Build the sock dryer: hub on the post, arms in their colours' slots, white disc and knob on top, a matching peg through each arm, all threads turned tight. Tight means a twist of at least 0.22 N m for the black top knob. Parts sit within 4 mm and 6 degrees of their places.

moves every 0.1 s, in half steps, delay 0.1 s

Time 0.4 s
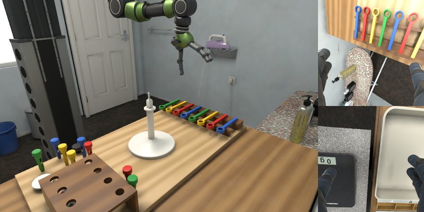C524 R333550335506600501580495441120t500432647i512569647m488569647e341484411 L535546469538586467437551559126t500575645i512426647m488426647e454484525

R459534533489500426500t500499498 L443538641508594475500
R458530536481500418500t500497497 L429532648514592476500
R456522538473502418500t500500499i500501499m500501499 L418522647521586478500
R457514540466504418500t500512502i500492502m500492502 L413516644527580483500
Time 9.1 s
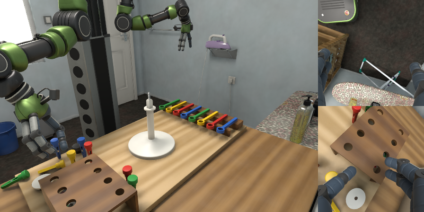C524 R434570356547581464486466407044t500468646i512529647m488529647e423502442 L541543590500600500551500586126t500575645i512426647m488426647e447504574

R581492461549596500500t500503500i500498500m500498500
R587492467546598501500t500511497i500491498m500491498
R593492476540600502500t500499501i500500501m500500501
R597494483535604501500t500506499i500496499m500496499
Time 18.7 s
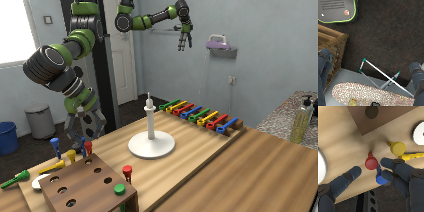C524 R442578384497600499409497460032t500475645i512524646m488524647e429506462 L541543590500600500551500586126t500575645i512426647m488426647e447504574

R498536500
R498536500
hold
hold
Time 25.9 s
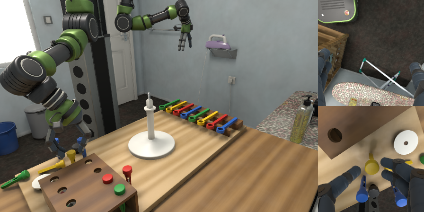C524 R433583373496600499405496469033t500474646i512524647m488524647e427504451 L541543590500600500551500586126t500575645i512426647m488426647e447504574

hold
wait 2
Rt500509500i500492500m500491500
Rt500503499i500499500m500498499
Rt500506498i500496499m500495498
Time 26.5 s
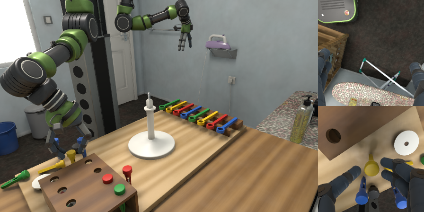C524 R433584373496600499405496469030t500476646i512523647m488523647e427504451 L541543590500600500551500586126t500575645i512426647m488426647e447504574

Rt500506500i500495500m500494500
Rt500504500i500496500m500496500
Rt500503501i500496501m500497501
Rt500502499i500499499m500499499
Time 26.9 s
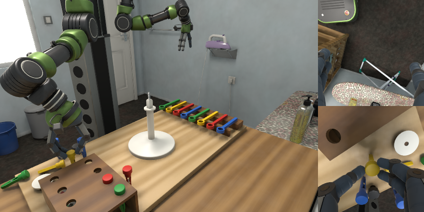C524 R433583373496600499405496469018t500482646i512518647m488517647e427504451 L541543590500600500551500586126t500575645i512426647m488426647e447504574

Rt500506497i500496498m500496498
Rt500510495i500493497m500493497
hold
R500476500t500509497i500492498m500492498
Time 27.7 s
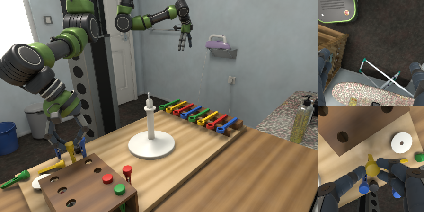C524 R434573372496600498405496469016t500484644i512517646m488516646e427504452 L541543590500600500551500586126t500575645i512426647m488426647e447504574

R608416421
R618468412498500500500
R606508421
R575524446
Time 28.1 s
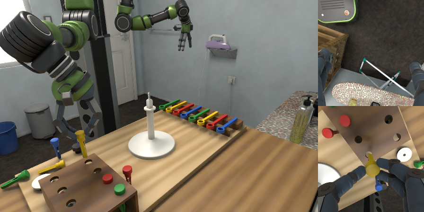C524 R450561360496600498405495469016t500484644i512517646m488516646e430502443 L541543590500600500551500586126t500575645i512426647m488426647e447504574

R540520471
hold
hold
hold
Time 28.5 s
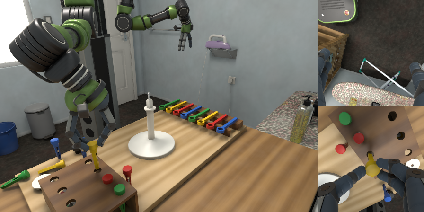C524 R458564354496600498405495469016t500484644i512517646m488516646e433499436 L541543590500600500551500586126t500575645i512426647m488426647e447504574

R499498502500500500500
R500504502
R500522502501500504500
R500546502500500508500
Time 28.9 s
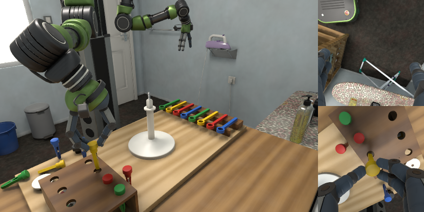C524 R458564354496600498405495469016t500484644i512517646m488516646e433499436 L541543590500600500551500586126t500575645i512426647m488426647e447504574

R499564504
R499572502
R499568502
R499558502
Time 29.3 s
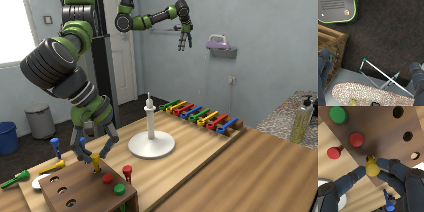C524 R458574354492600498405492469016t500484644i512517646m488516646e434498434 L541543590500600500551500586126t500575645i512426647m488426647e447504574

R499538502
hold
hold
hold
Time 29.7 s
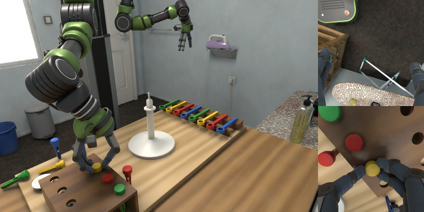C524 R458581354492600498405492469016t500484644i512517646m488516646e434497432 L541543590500600500551500586126t500575645i512426647m488426647e447504574

R499498504
hold
Rt500504499i500496499m500496499
R499496502t500501500i500499500m500499500
Rt500499500i500502500m500502500
R499494502t500497500i500503500m500503500
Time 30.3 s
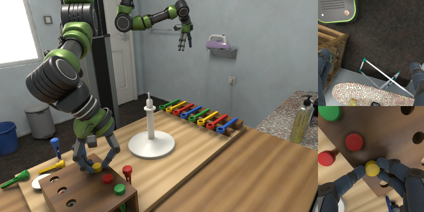C524 R458581354492600498405492469017t500483645i512517646m488517647e434498432 L541543590500600500551500586126t500575645i512426647m488426647e447504574

R499494502t500496500i500504500m500504500
Rt500494500i500505500m500505500
R499492502
R499488502i500502500m500503500
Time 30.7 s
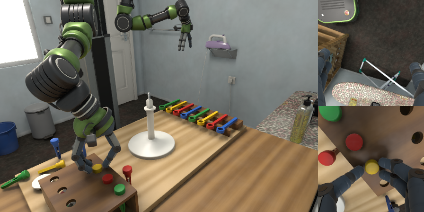C524 R458580354492600498405492469025t500479645i512522646m488521647e434498432 L541543590500600500551500586126t500575645i512426647m488426647e447504574

R499480502t500498500
R499474502
R499474502
R499480502
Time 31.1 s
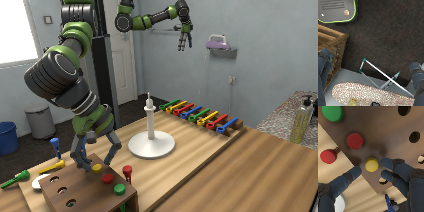C524 R458578354492600498405492469031t500475645i512524646m488524647e434498433 L541543590500600500551500586126t500575645i512426647m488426647e447504574

hold
hold
hold
R497484503497494497500t500495500i500505500m500505500
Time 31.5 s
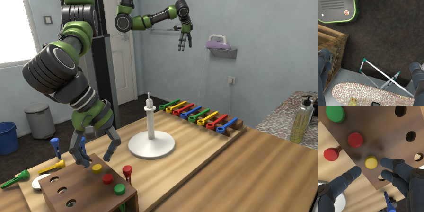C524 R458576354492600498405492469032t500475645i512524646m488524647e434498434 L541543590500600500551500586126t500575645i512426647m488426647e447504574

R491472504496484491500t500487500i500513500m500513500
R479468507487464481500t500479500i500521500m500521500
R470472510481446474500t500475500i500525500m500525500
R462480512473434468500t500473500i500527500m500527499
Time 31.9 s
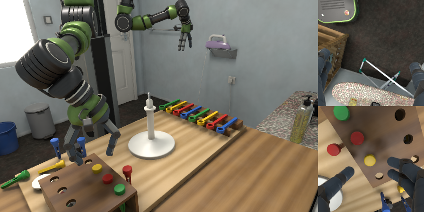C524 R456572355499600493409496459063t500459645i512539647m488539647e433499435 L541543590500600500551500586126t500575645i512426647m488426647e447504574

R460488512467428467500m500519499
R460494514461426469500t500490500
R460496514457428470500
R460498514452430473500
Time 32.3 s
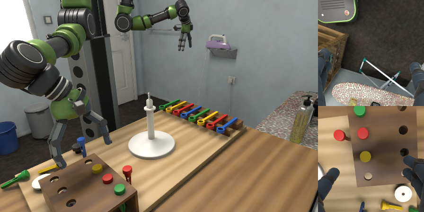C524 R450570356522595479432500427107t500437646i512561647m488561646e429501439 L541543590500600500551500586126t500575645i512426647m488426647e447504574

R462496512448432476500
R462496514445434479500
R462498514442438482500
R462498514436442485500
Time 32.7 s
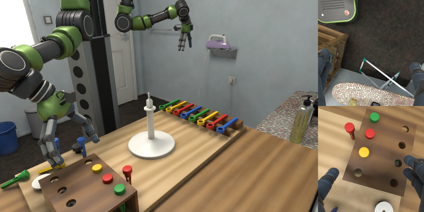C524 R445570357545583466462483409108t500437646i512561647m488562646e426502443 L541543590500600500551500586126t500575645i512426647m488426647e447504574

R462498514432444486500
R462500514429446487500
R462500512425450490500
R462500514421454491500
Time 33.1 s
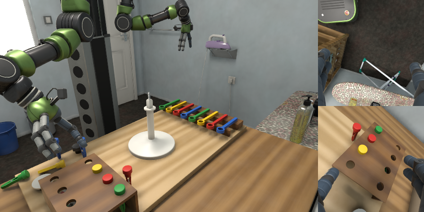C524 R439570359563563455488451414108t500437646i512561647m488562646e423503449 L541543590500600500551500586126t500575645i512426647m488426647e447504574

R462500512417460492500
R462500514414466495500
R462500512412470496500
R462500512413476498500
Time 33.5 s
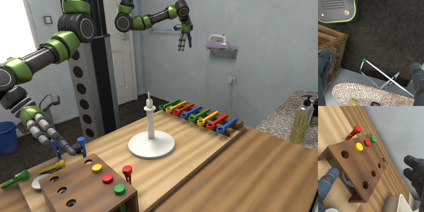C524 R433569360577537448501418443108t500437646i512561647m488562646e422504454 L541543590500600500551500586126t500575645i512426647m488426647e447504574

R464502511417482499500
R470502512425488499500
R475502508440492499500
R483500506461496500500
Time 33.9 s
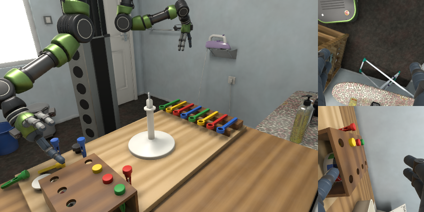C524 R428569362583511445503401485108t500437646i512561647m488562646e420505456 L541543590500600500551500586126t500575645i512426647m488426647e447504574

hold
R497500503492500500500
hold
hold
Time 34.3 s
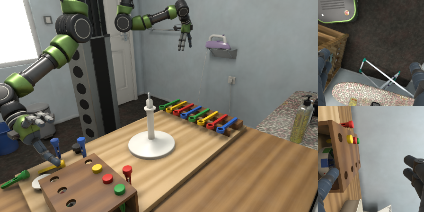C524 R427569362583504445503400498108t500437646i512561647m488562646e419504455 L541543590500600500551500586126t500575645i512426647m488426647e447504574

hold
R511516493
R519532487
R528542480
R529538476
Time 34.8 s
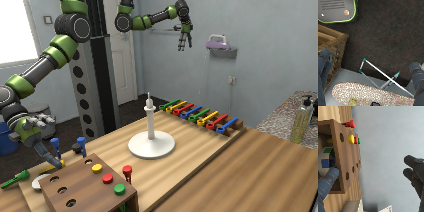C524 R428571361584503445503400498108t500437646i512561647m488562646e419504454 L541543590500600500551500586126t500575645i512426647m488426647e447504574

R531526476
R528514474
R528506474
R527504475
